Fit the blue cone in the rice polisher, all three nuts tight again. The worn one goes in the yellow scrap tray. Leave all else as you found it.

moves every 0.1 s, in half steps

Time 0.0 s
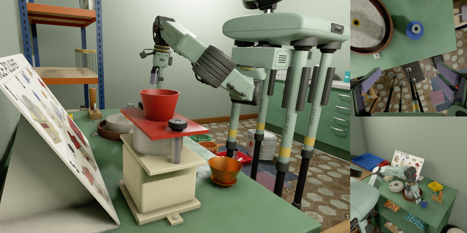C515 R481537498490599506479492598120e527509420

hold
R500494500
R500480500e500482500
R500466500e500466500
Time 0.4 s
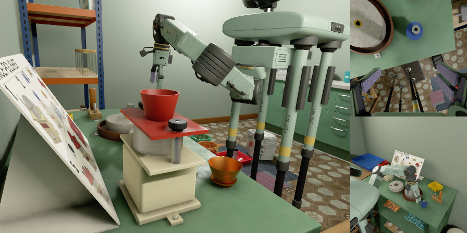C515 R481534498490599506479492598120e527507420

R500462500e500460500
R500472500e500470500
Re500484500
hold
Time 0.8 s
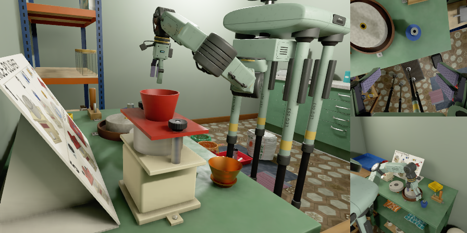C515 R481529498490599506480492598120e527501420

hold
hold
hold
B504500500
B517500500
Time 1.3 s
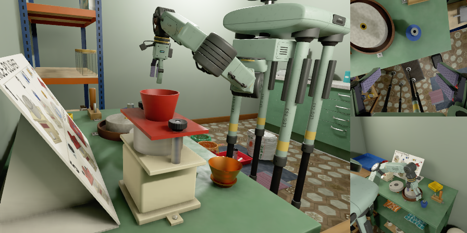C515 R480529498490599506480492598120e526501420

B533500500
B545500500
B548500500
B540500500
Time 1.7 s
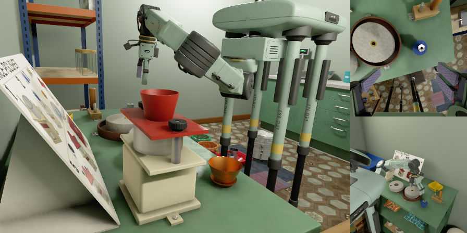C515 R466529486490599506479492597120e514501410

B523500500
hold
R505496504
hold
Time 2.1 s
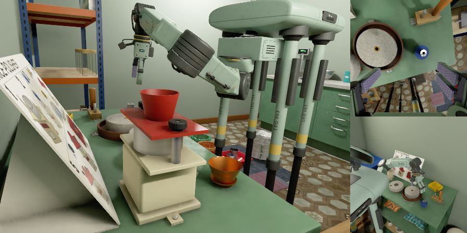C515 R463529485490599506480492598120e509501406

hold
hold
hold
R503496482500500500460e524488489
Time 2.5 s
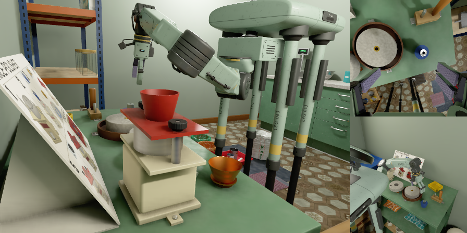C515 R463529485490599506480492598120e509501406

R506494459500502500460e548480479
R513488434498506499460e563490468
R516484418498512499460e580490465
R518482406498518499460e584496466
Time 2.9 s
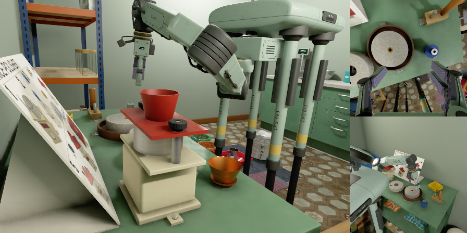C515 R466526470490599506486492599097e522498400

R520482398496524498460e589492470
R521482396494528498460e587488479
R521482394494530498460e587484485
R522480398494530499465e582484491
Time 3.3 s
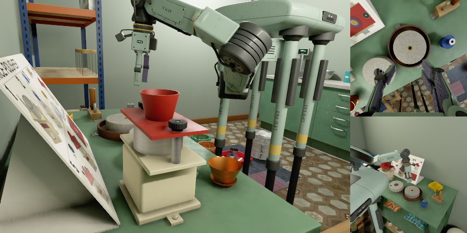C515 R470522448492600505506495600060e540496395

R522480396494532499500e570492493
R524482397494532498500e564492497
R522482396494532498500e564482503
R522482396494532498500e556482506
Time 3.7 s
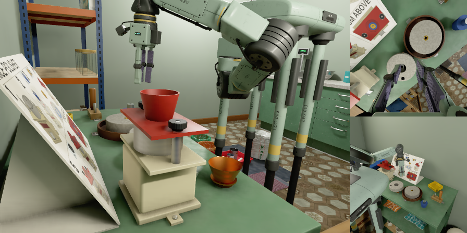C515 R475518426494600504529498596039e555494395

R522480396494534498500e546482509
R521482394494534498500e535486509
R520482393494534498500e524494504
R519482395497534497500e518486508
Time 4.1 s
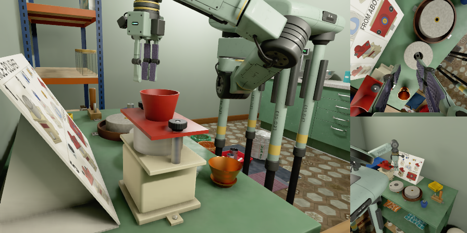C515 R479515404497600503551499586039e563492396

R518482397497534497500e510486507
R517482394494534498500e501492503
R515484400494534498500e499484508
R514486406496528498500e494482508
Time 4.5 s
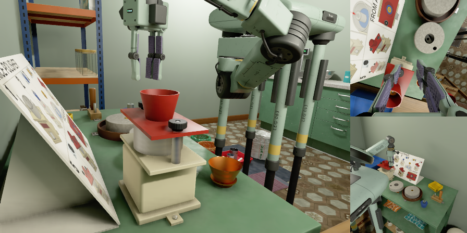C515 R483511382499600501570500571039e564489397

R514486421496518498500
R509490443496510498500
R504494460
R499496476
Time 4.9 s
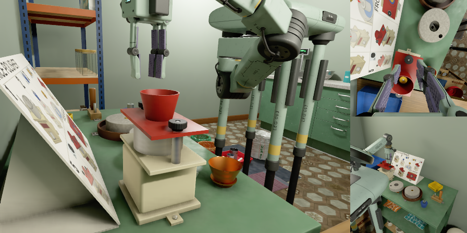C515 R485509371500600501575500566039e562488397

R500498485
R501500492
hold
hold
hold
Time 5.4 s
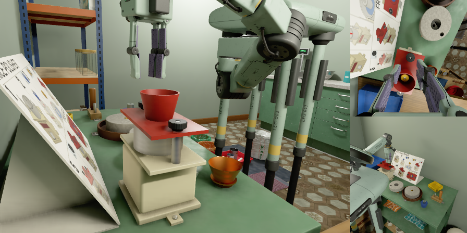C515 R485509369500600500575500566039e561488397

R497516512
R496534520
R497552516
R499556506
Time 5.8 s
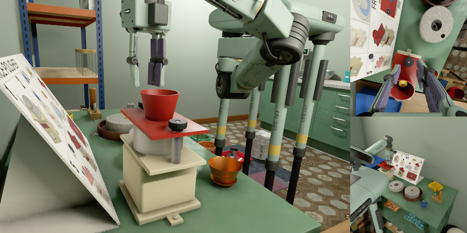C515 R485515372500600500575500566039e564491396

R499550502
R500534500
R500520500
R500512500
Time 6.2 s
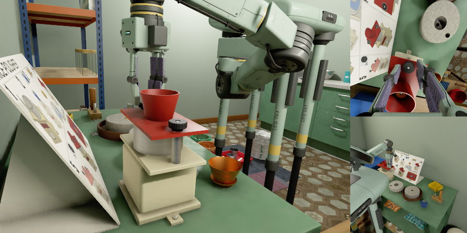C515 R485523372500600500575500566039e566495395

R500506500
hold
hold
R500500500500498500482
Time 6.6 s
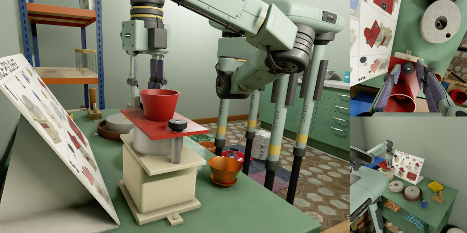C515 R485524372500600500575500567039e566495395

R498500499500494500500
R498500499500486500500
R500500500500474500500
R500500500500444500500
